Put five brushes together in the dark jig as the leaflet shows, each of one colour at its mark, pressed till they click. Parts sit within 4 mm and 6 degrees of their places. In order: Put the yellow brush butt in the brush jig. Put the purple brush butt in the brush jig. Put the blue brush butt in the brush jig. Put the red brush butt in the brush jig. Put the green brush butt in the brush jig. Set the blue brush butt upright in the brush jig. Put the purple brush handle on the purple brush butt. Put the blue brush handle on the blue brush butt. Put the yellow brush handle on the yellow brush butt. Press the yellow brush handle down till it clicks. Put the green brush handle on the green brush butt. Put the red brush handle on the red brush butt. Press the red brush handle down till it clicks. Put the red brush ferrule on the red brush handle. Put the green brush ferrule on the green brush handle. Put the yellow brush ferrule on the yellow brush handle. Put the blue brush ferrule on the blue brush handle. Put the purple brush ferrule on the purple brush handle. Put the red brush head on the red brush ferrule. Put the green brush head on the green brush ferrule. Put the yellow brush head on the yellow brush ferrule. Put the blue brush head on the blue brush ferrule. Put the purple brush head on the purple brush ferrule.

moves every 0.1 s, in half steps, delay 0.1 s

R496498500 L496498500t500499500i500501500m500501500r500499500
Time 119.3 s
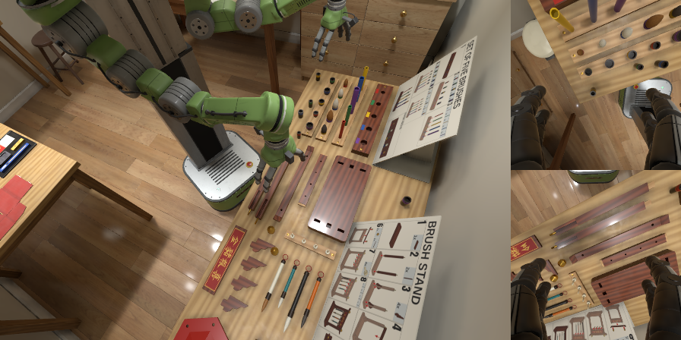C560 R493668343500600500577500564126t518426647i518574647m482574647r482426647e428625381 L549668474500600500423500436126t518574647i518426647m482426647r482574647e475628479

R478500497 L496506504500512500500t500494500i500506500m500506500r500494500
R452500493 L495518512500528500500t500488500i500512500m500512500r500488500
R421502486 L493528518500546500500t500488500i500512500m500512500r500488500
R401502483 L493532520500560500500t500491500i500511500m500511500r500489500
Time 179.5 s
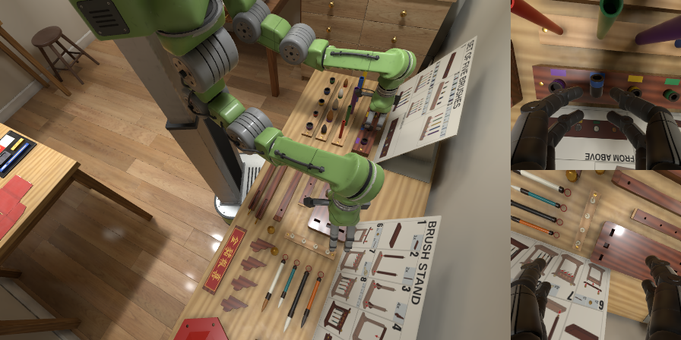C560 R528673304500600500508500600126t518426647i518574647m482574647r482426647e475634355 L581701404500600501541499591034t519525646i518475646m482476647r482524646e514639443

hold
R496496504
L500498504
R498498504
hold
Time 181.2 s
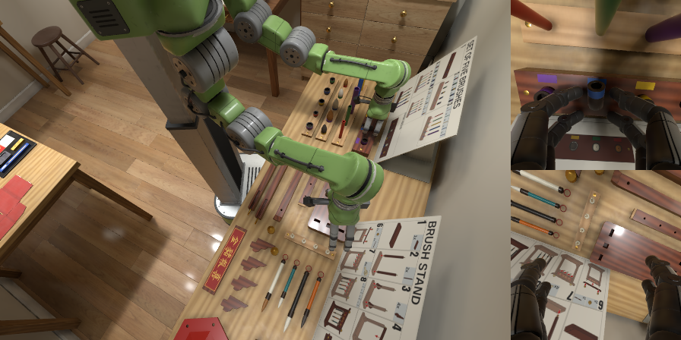C560 R528673304500600500508500600126t518426647i518574647m482574647r482426647e475634355 L581710405500600500542500591032t519524647i518476646m482476647r482523646e514642443

Lt500494500i500511500m500506500r500494500
Lt500497499i500502499m500502499r500498499
Lt500493497i500510496m500507497r500493497
Lt500487494i500517492m500514493r500486493
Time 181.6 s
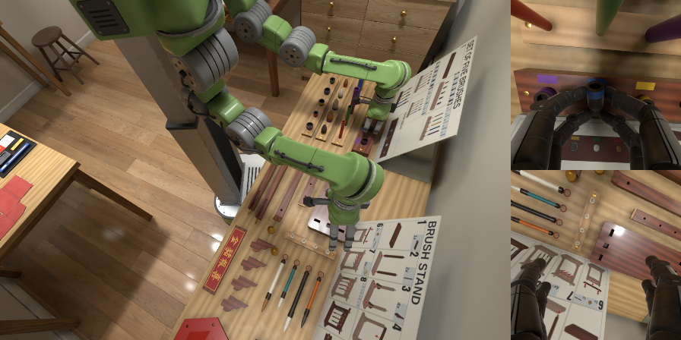C560 R528673304500600500508500600126t518426647i518574647m482574647r482426647e475634355 L581710405500600501542499591018t519516648i518482648m482487647r482514647e514641443

Lt500484493i500522490m500518491r500482491
Li500521491m500513494r500487494
L498494502i500522491
L498478502
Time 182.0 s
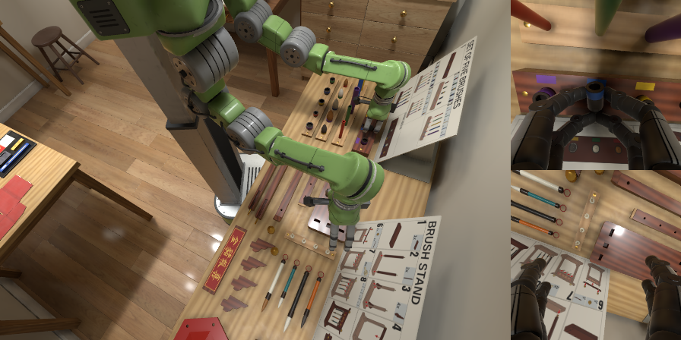C560 R528673304500600500508500600126t518426647i518574647m482574647r482426647e475634355 L581711405500600501542499591016t519514647i518483646m482495643r482506643e514642443

L498460500
L496446492498502498500
L487444481496508498500
L478460459494516496500
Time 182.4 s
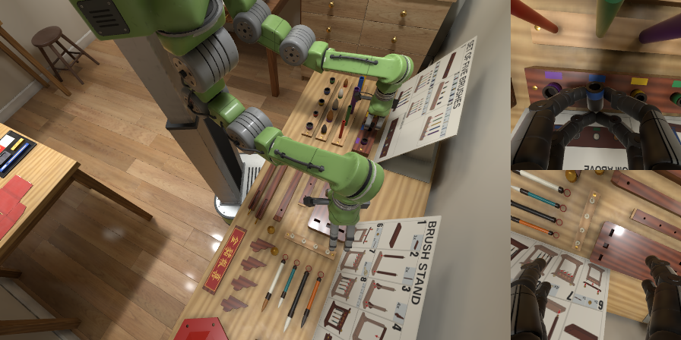C560 R528673304500600500508500600126t518426647i518574647m482574647r482426647e475634355 L581704404501600500542500591016t519514647i518483646m482495643r482506643e513640443

L467482442492522496500
R498498502 L460494430492526494500
L460496426492528494500
L460498426490528493500
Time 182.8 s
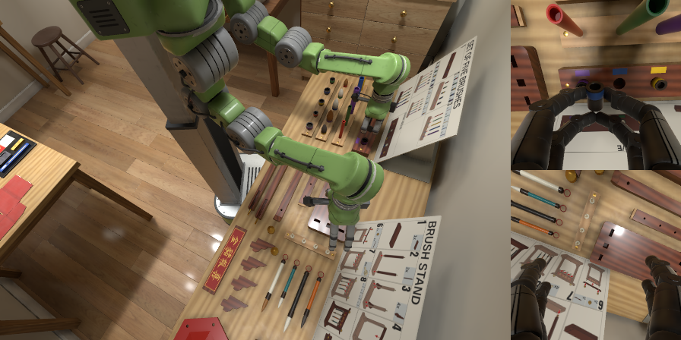C560 R528673304500600500508500600126t518426647i518574647m482574647r482426647e475634355 L575699393504600495555502584016t519514647i518483646m482495643r482506643e510640440

L460498428490528493500
L458498430489528491500
L460496428489526491500
L458496428489526491500
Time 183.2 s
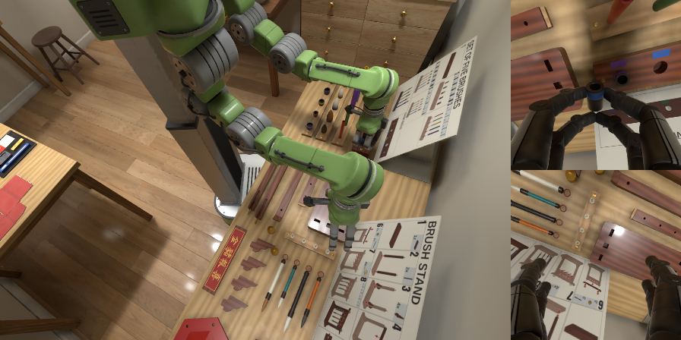C560 R528673304500600500508500600126t518426647i518574647m482574647r482426647e475634355 L568698377507599488571504571016t519514647i518483646m482495643r482506643e505642436

L458496430491528490500
L458496430491528488500
L462500432491526488500
L469518448493520490500
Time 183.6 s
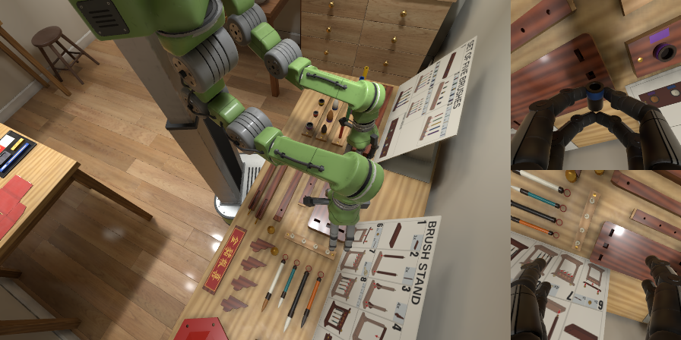C560 R528673304500600500508500600126t518426647i518574647m482574647r482426647e475634355 L559698362511597480583502555016t519514647i518483646m482495643r482506643e501643431

L478538465496512494500
L487548485496506498500
L496544498
L498528504
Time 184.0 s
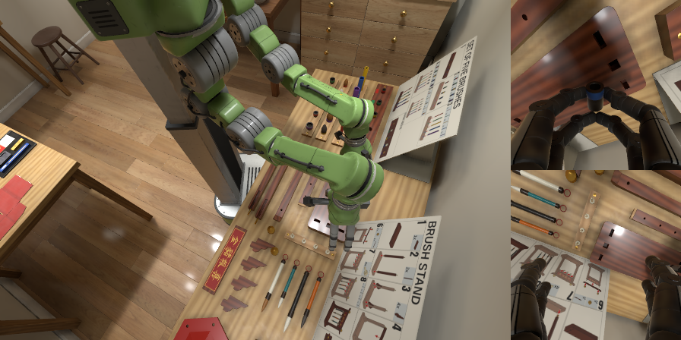C560 R528673304500600500508500600126t518426647i518574647m482574647r482426647e475634355 L555704353513596476589500546016t519514647i518483646m482495643r482506643e499645429

hold
L498500502500500498500
hold
hold
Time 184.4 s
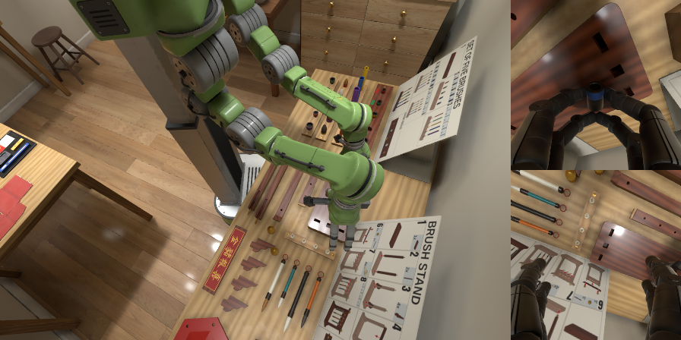C560 R528673304500600500508500600126t518426647i518574647m482574647r482426647e475634355 L555708353513596475589500546016t519514647i518483646m482495643r482506643e498646429

L498496502t500489496i500516494m500508497r500492497
Lt500496499i500506498m500503499r500497499
L498496502t500501500i500499500m500499500r500501500
Lt500501500m500499500r500501500
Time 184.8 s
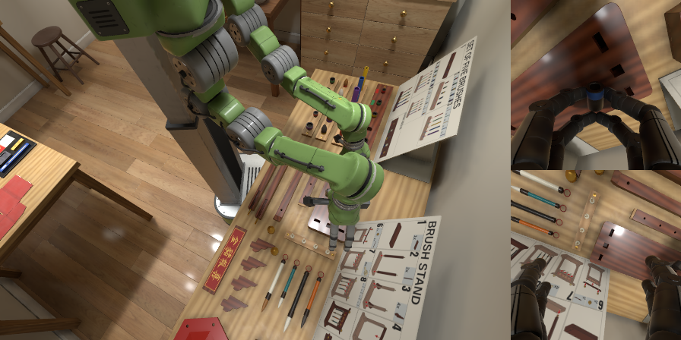C560 R528673304500600500508500600126t518426647i518574647m482574647r482426647e475634355 L555708353514596475589499546016t519515647i518483647m482494644r482506643e498646429

Lt500502500i500498500m500498500r500502500
L498498502498500500500t500502500i500498500m500498500r500502500
L498498504494500498500t500505499i500495499m500492500r500507500
L496496506486500495500t500507500i500493500m500486502r500512502
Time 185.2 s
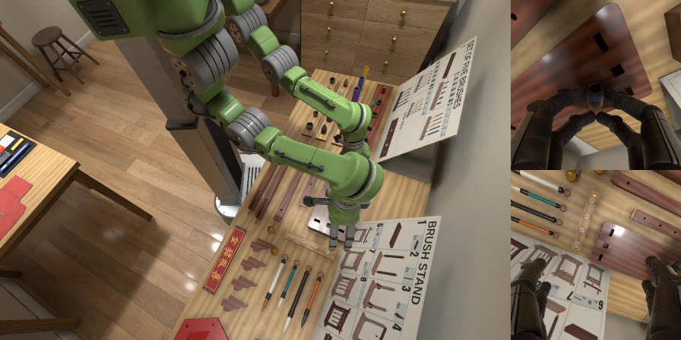C560 R528673304500600500508500600126t518426647i518574647m482574647r482426647e475634355 L555708353514596475589500546021t519517647i518480647m482492644r482509644e498646429

L494496508477500489500i500495500m500486502r500513502
L495496510473500485500i500498500m500490502r500510502
L493498510469500484500m500494501
L493496510467500484500i500501500m500497501r500503501
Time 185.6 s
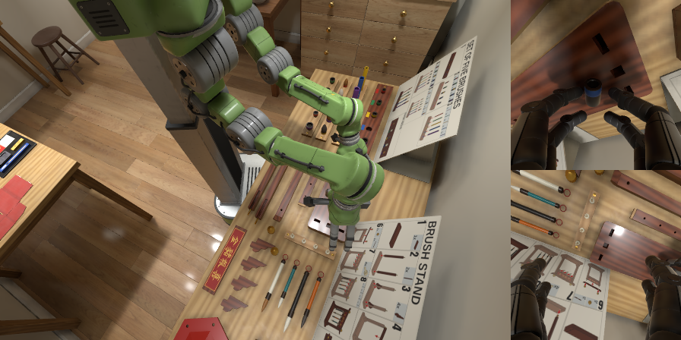C560 R528673304500600500508500600126t518426647i518574647m482574647r482426647e475634355 L555707353518592464589500546033t519524647i518475647m482480645r482519645e493652437

L495498510469500484500r500502501
L495498510471500484500
L494498508475500487500
L494498506479500489500
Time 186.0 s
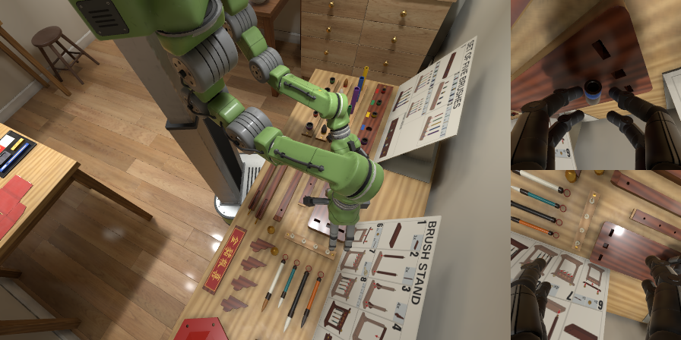C560 R528673304500600500508500600126t518426647i518574647m482574647r482426647e475634355 L554706355529578444589500546033t519524647i518475646m482476647r482524647e485660448

hold
L498500504
L500498502498500500500
hold
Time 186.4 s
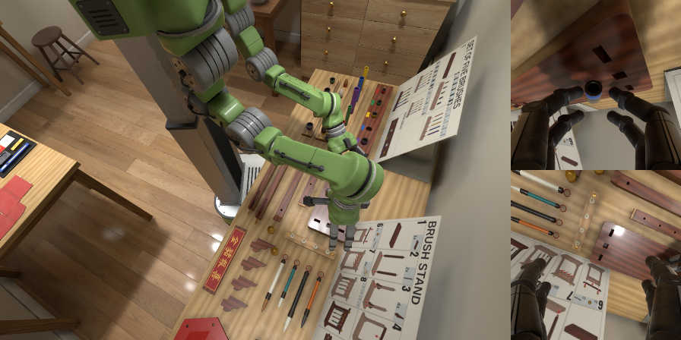C560 R528673304500600500508500600126t518426647i518574647m482574647r482426647e475634355 L553706355533571438589500546033t519524647i518476646m482476647r482524647e482662452

hold
L492500504
L488500505500502498500
L490500505
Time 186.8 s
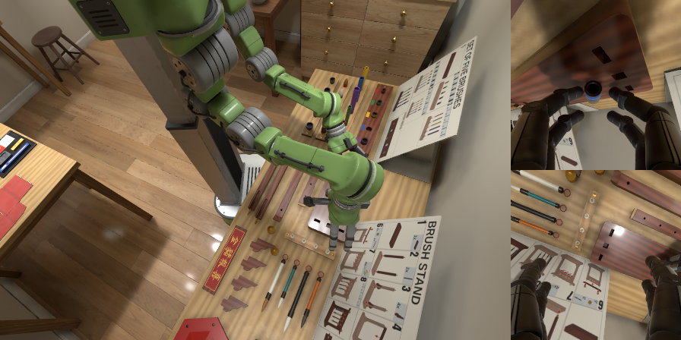C560 R528673304500600500508500600126t518426647i518574647m482574647r482426647e475634355 L553706355532571437589500546033t519524647i518476646m482476647r482524647e481662453

hold
hold
hold
L496500502t500493499i500505500m500506500r500494500
L494502502t500487499i500511500m500511500r500489500
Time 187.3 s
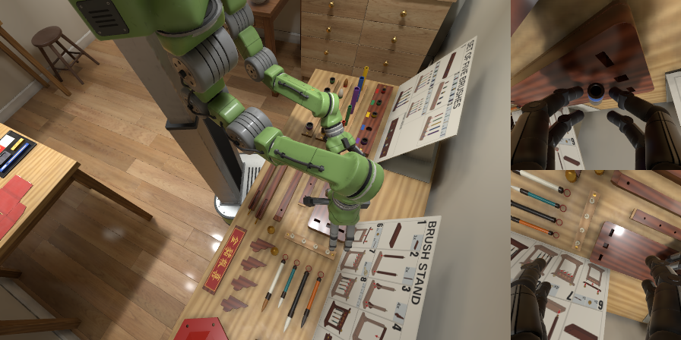C560 R528673304500600500508500600126t518426647i518574647m482574647r482426647e475634355 L552707356532571437589500545033t519524647i518476646m482476647r482524647e481662453

L496502502i500512500m500512500r500488500
Lt500495500i500507500m500505500r500495500
Lt500499500i500502500m500502500r500498500
Lt500494497i500510496m500506497r500494497
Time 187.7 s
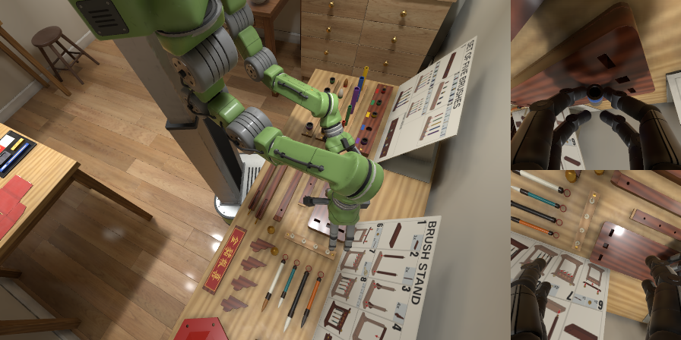C560 R528673304500600500508500600126t518426647i518574647m482574647r482426647e475634355 L552707356532571437589500545018t519515647i518482648m482486647r482514647e480663453

Lt500488495i500517493m500514494r500486494
Lt500485493i500522490m500518491r500482491
hold
L500496502t500485494i500522491m500511495r500489495
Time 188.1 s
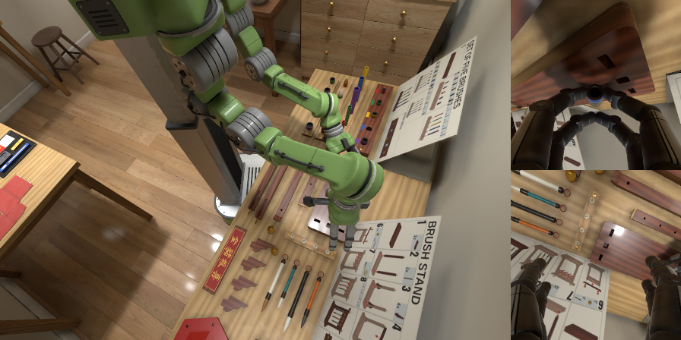C560 R528673304500600500508500600126t518426647i518574647m482574647r482426647e475634355 L552707356532571437589500545016t519514646i518483647m482494643r482506643e480663453

L500480502t500487495i500519493m500508497r500492497
L500462502498500502500t500492498i500513496m500502500r500498500
L502450502496492508500t500493497i500511496m500501500r500499500
L504452502493482516500t500493497m500501500
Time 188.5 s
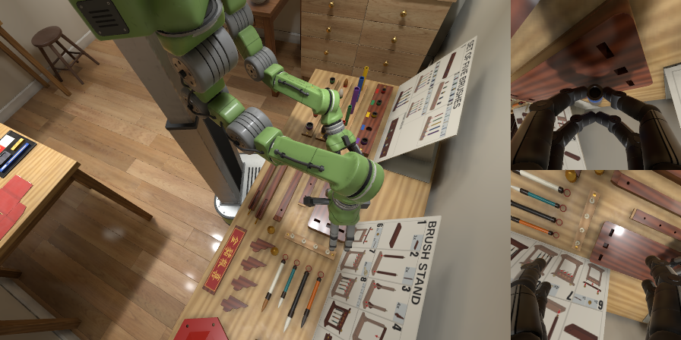C560 R528673304500600500508500600126t518426647i518574647m482574647r482426647e475634355 L552703356532571437589501546016t519515647i518482647m482494644r482506644e481662453

L508468502488468529500
L510488503484456541500i500511496
L510500507483448547500t500491496i500513495m500504498r500496498
L510500507483446547500t500489496i500515494m500506497r500495497
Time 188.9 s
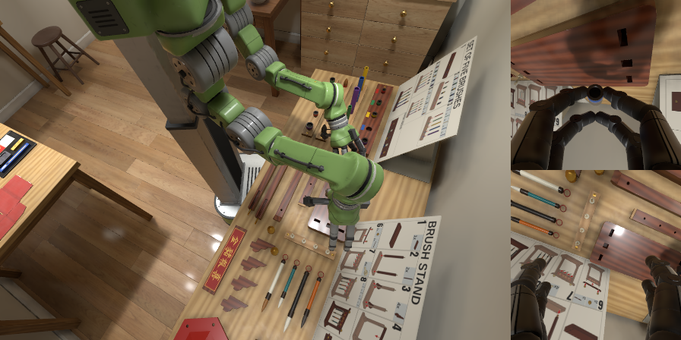C560 R528673304500600500508500600126t518426647i518574647m482574647r482426647e475634355 L554697356531572438572525565016t519515647i518482647m482493644r482507644e482660452

L508502508483446547500t500488495i500517493m500507496r500493496
L508500506480446545500t500487495i500519492m500509496r500491496
L506504508480446545500t500486494i500521491m500510495r500490495
L505506510482444545500t500485494i500522491m500511495r500489495
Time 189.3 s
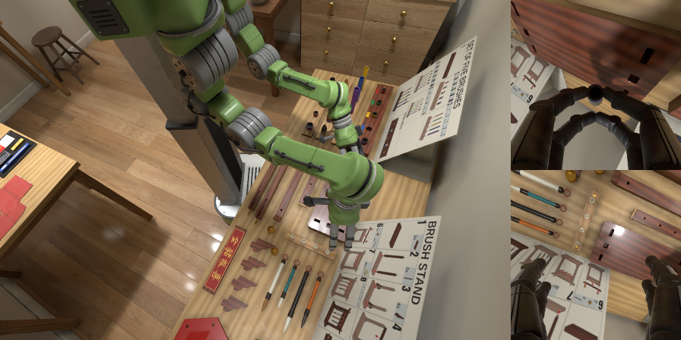C560 R528673304500600500508500600126t518426647i518574647m482574647r482426647e475634355 L556698357530574440535549579016t519514646i518483647m482494643r482506643e484658451

L503504510482444545500
L500504508482444545500
L500506508482444545500
L498504506482442543500
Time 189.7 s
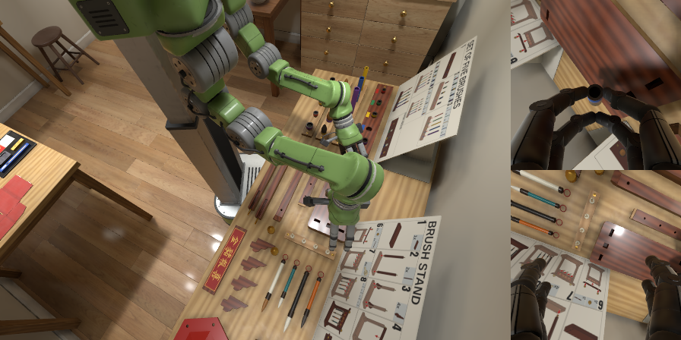C560 R528673304500600500508500600126t518426647i518574647m482574647r482426647e475634355 L557700359529577443479563574015t519514647i518483647m482494643r482506643e485657450

L496506506484442543500
L494504506484442543500
L494504506484442543500
L494504504484442541500
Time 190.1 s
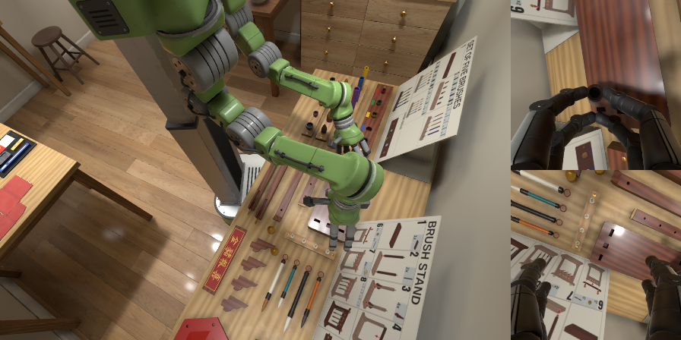C560 R528673304500600500508500600126t518426647i518574647m482574647r482426647e475634355 L556701360528579446433557548015t519514647i518483647m482494643r482506643e485655450

L492504502484442541500
L492502502484440541500
L492502500484440541500
L492500500484440541500
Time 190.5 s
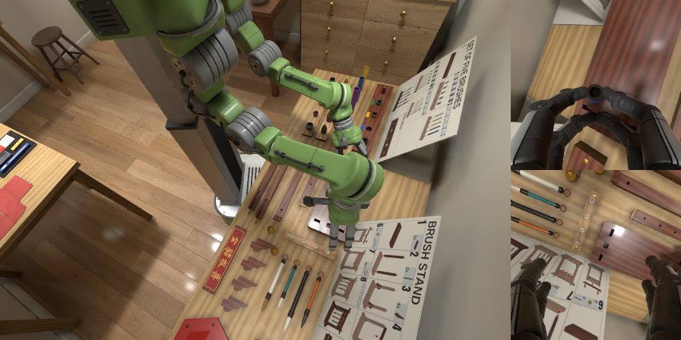C560 R528673304500600500508500600126t518426647i518574647m482574647r482426647e475634355 L555702360527581448407536508015t519514647i518483647m482494643r482506643e486654449

L490500499484440539500
L490500497486444537500
L492498496490452529500
L494496498491464523500
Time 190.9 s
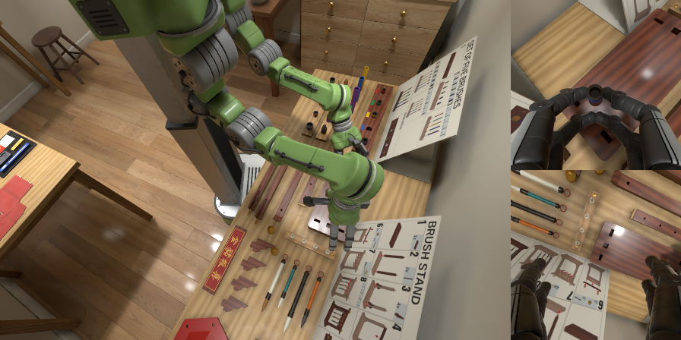C560 R528673304500600500508500600126t518426647i518574647m482574647r482426647e475634355 L554703359525583450406508467015t519514647i518483647m482494643r482506643e486652448

L496498500495480512500
Lt500487495i500519493m500508497r500492497
Lt500492497i500513495m500502499r500498499
Lt500493497i500511496m500501500r500499500
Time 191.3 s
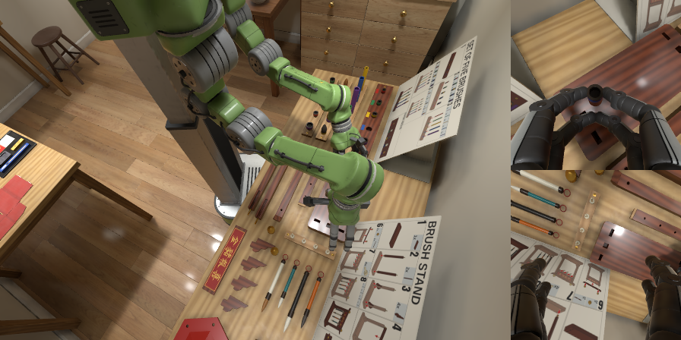C560 R528673304500600500508500600126t518426647i518574647m482574647r482426647e475634355 L553703359525584451411500455016t519514647i518482647m482494644r482506644e486651447

L498500502500500500500
L498512502
L498522502
L498522502
L498514502
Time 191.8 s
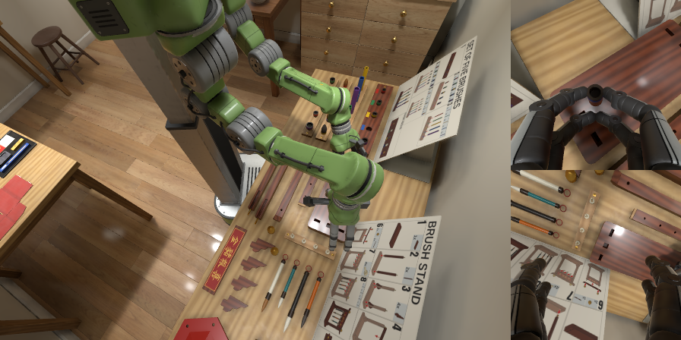C560 R528673304500600500508500600126t518426647i518574647m482574647r482426647e475634355 L553706359525584451411500455016t519515647i518482647m482493644r482507644e486651447

L498508502
hold
hold
Lt500494498i500508497m500501499r500499499
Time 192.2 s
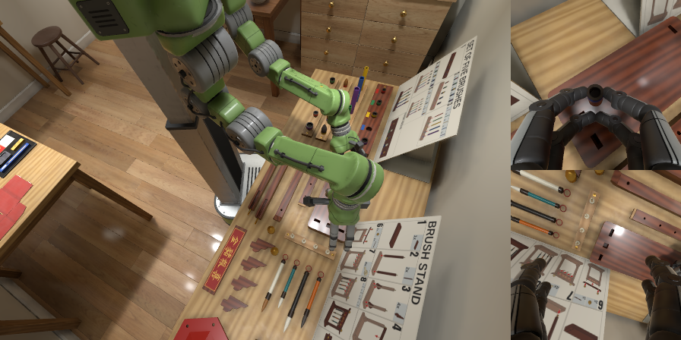C560 R528673304500600500508500600126t518426647i518574647m482574647r482426647e475634355 L553707359525584451411500455016t519515647i518482647m482493644r482507644e486652447

Lt500498500i500503500m500501500r500499500
Lt500501500i500499500m500499500r500501500
Lt500501500i500499500
Lt500502500i500498500m500498500r500502500
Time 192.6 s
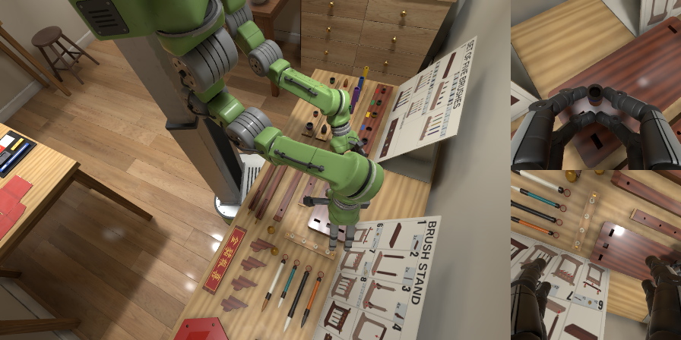C560 R528673304500600500508500600126t518426647i518574647m482574647r482426647e475634355 L553707359525584451411500455019t519516647i518481647m482493644r482508644e486652447

Lt500502500i500498500m500497500r500503500
L500496500t500506500i500495500m500491501r500509501
Lt500511500i500490500m500484502r500516502
L498496502504500504500m500483502r500517502
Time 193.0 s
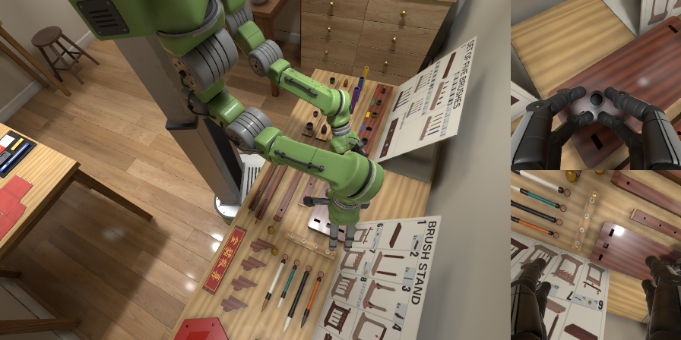C560 R528673304500600500508500600126t518426647i518574647m482574647r482426647e475634355 L553707359525584451411500455026t519520647i518478647m482487645r482513645e486652447

L498496504512500507500i500495499
L498494502521500509500m500493501r500507501
L498492502525500511500
L498492502529500514500m500498500
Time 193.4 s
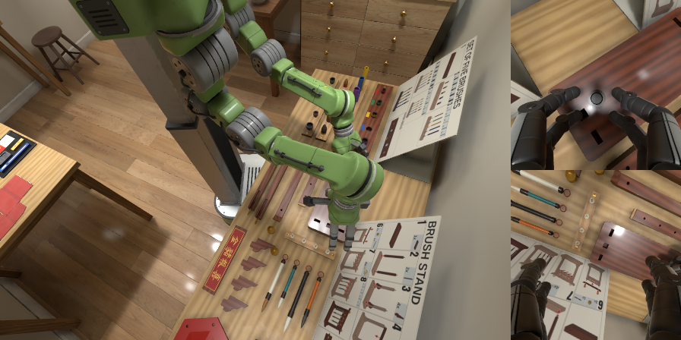C560 R528673304500600500508500600126t518426647i518574647m482574647r482426647e475634355 L553707359521589460411500455041t519528647i518471647m482473647r482527646e489649444

L498492502529500516500r500501500
L498492502531500516500
L498492504531500514500
L498490502529500514500
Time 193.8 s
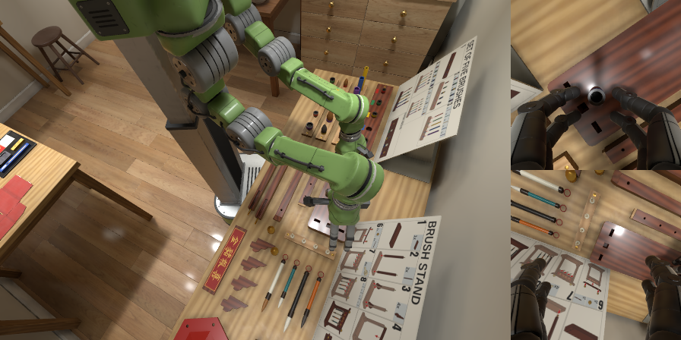C560 R528673304500600500508500600126t518426647i518574647m482574647r482426647e475634355 L553706360510597480411500455041t519528647i518471646m482472646r482528647e496641434

L498492502527500515500
L498492502523500511500
L498494502516500507500
L498496502510500503500
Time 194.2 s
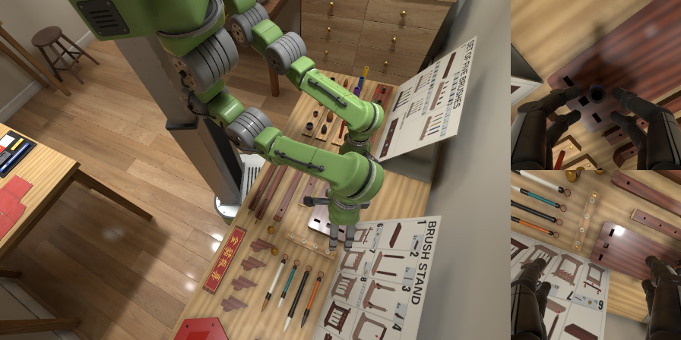C560 R528673304500600500508500600126t518426647i518574647m482574647r482426647e475634355 L552705361501600497411500455041t519528647i518471646m482472646r482528647e503631423

hold
hold
hold
L496498504t500493499i500505500m500505500r500494500
Lt500488499i500511500m500511500r500489500
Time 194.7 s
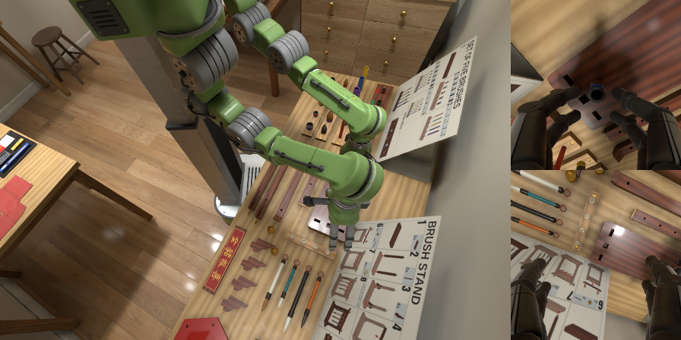C560 R528673304500600500508500600126t518426647i518574647m482574647r482426647e475634355 L552705361500600500411500455041t519528647i518471646m482472646r482528647e505629421

Lt500487500i500512500m500512500r500488500
Lt500488500i500512500m500512500r500488500
L498496502t500496500i500507500m500505500r500494500
Lt500501500i500499500m500505500r500494500
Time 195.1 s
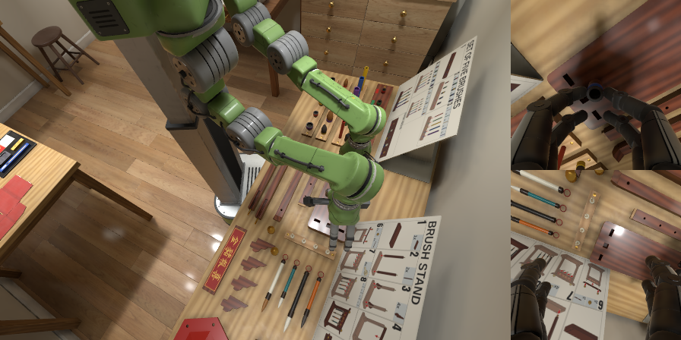C560 R528673304500600500508500600126t518426647i518574647m482574647r482426647e475634355 L552705361500600500411500455020t519517647i518481647m482481647r482518647e505629421

Lt500496499i500505498m500502499r500498499
Lt500492497i500509496m500507497r500493497
Lt500488496i500514495m500511495r500490495
L498496502t500489495i500516494m500511495r500489495
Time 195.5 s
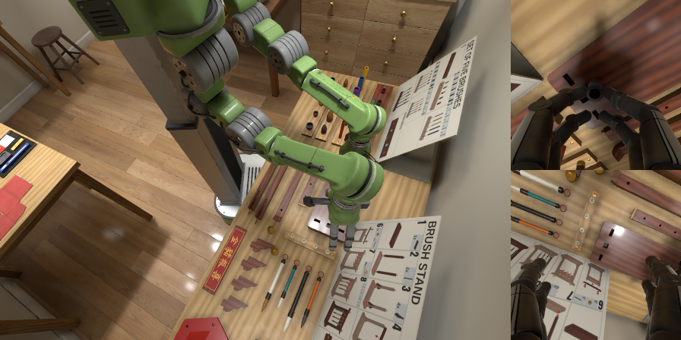C560 R528673304500600500508500600126t518426647i518574647m482574647r482426647e475634355 L552705361500600500411500455017t519515647i518482647m482488646r482511646e504629421

L498482504t500489496m500507497r500493497
L500470508500506500500
L513468523498522500500t500490496
L524474543500540502500e509508526
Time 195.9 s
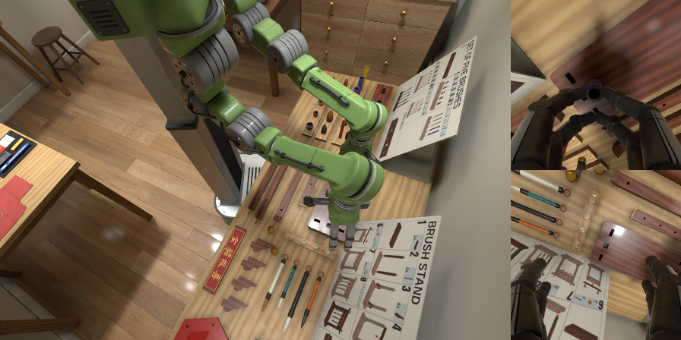C560 R528673304500600500508500600126t518426647i518574647m482574647r482426647e475634355 L552702361500600500410500456016t519514647i518482647m482493643r482506643e504628422

L533478554500556502500e512514527
L537482556500566500500
L537486552500570500500
L533488546502572500500
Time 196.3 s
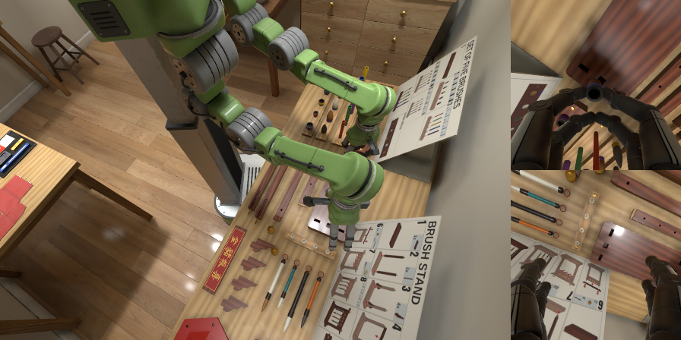C560 R528673304500600500508500600126t518426647i518574647m482574647r482426647e475634355 L559697371500600499400500491016t519514647i518482647m482493643r482506643e506631428

L530490540502572500500
L530492538500572500500
L530490536500572500500
L528492537502572500500
